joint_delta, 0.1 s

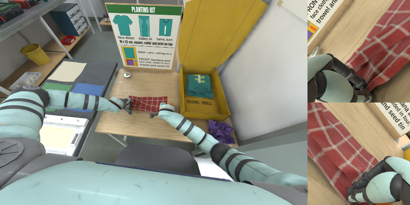R joints 24 10 -50 90 19 -87 82, 420 -6 793, -1 0 -100, 100 6 -1, 0, tips 12 36 105, 18 41 105, 3 38 105. L joints 53 57 -93 104 26 -55 109, 432 225 793, -1 0 -100, -100 9 1, 0, tips 14 -31 106, 18 -43 106, 3 -43 105. Torso joints 327. Base. Head 7 55. Camera 86 9 1442, 52 7 -85, 12 -99 -1

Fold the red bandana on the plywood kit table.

R500500502505502495499523t501482500i500519500m499522501 L497498500495496503501500t500484494i498510496m500504498 B500500500
